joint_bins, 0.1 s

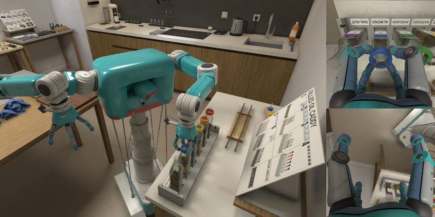R joints 76 100 -52 122 115 -99 -46, 332 -392 1140, 0 0 -100, 0 100 0, 126, tips 0 -73 123, 72 0 123, 0 72 123, -72 0 123. L joints 98 16 -75 57 -84 92 -135, 524 -2 1041, 0 1 -100, -97 25 0, 40, tips 0 26 123, 26 0 124, 0 -27 124, -27 0 123. Torso joints 472. Base. Camera 974 -358 1627, -72 40 -57, 50 87 -2

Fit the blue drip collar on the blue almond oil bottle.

128 128 128 128 128 128 128 255 128 128 128 128 128 128 128 128 128 128 128 128 130 129 129 127 129 130 127 95 128 130 128 131 128 128 128 125 128 125 128 128 128 128 128 128
